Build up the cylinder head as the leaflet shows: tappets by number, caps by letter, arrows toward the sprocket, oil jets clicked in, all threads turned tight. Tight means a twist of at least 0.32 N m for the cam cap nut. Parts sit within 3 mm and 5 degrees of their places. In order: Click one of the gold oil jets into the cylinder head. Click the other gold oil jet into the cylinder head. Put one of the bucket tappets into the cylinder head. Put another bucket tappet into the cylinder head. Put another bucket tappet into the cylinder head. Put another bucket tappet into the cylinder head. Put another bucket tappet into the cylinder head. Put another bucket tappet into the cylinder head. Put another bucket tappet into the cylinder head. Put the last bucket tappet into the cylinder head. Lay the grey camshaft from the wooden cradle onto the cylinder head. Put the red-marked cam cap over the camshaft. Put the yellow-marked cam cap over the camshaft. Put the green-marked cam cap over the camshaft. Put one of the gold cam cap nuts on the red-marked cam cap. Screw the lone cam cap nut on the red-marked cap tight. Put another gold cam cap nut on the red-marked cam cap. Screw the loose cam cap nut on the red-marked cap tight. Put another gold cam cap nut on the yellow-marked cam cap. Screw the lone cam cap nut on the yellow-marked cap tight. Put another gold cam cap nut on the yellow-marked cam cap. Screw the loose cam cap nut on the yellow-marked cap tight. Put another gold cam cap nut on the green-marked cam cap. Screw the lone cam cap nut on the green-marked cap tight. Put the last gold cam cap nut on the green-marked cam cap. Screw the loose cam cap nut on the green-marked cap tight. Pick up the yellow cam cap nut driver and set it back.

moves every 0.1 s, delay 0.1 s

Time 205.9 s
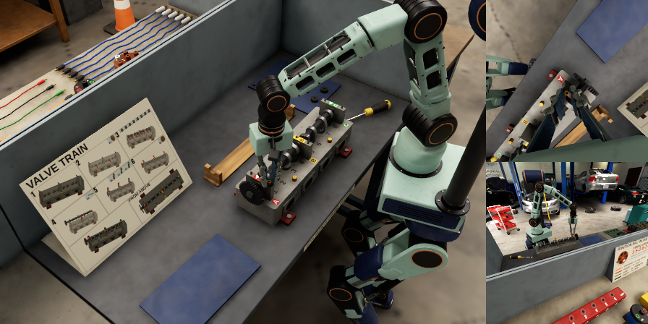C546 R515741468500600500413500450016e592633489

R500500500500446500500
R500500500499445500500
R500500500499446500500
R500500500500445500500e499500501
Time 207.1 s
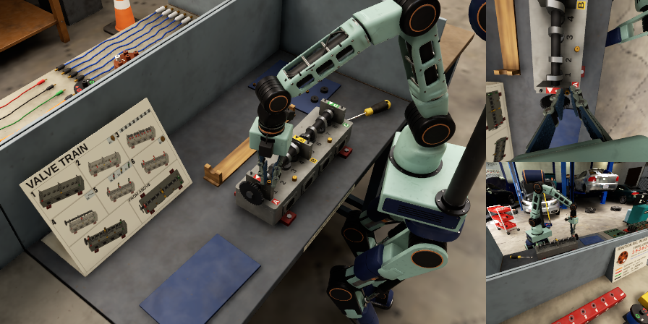C546 R515741468500600500599500489016e590633495

R501500500500445500500
R500500500500445500500
R500500500499445500500
R500500500499445500500
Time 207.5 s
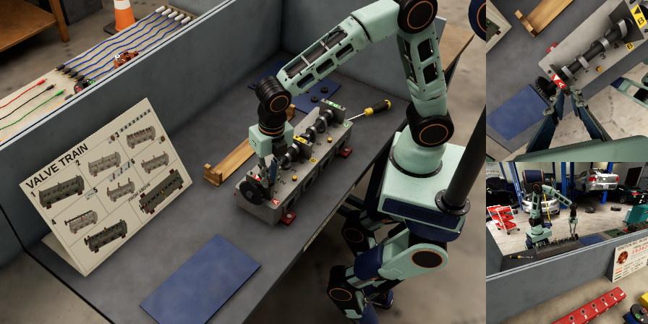C546 R515741468500600500575500566016e589634498

R500500500499445500500
R500500500499450500500
R500500500500468500500
hold
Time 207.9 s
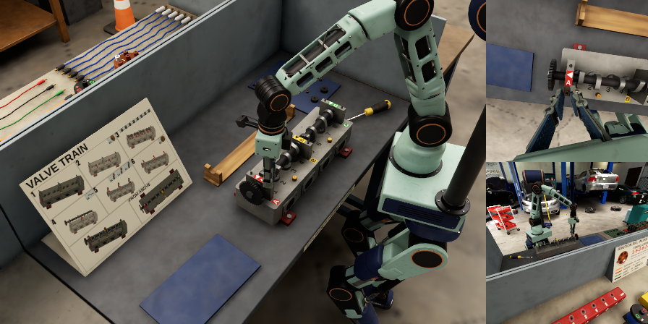C546 R516741468500600500514500599016e588634501

hold
R500500500500500500484
hold
hold
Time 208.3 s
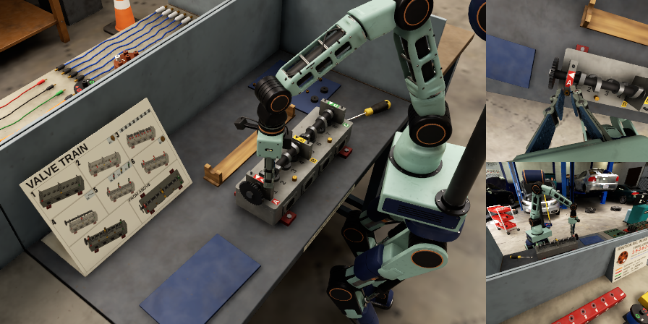C546 R516741468500600500513500599011e588634501

hold
hold
hold
hold
hold
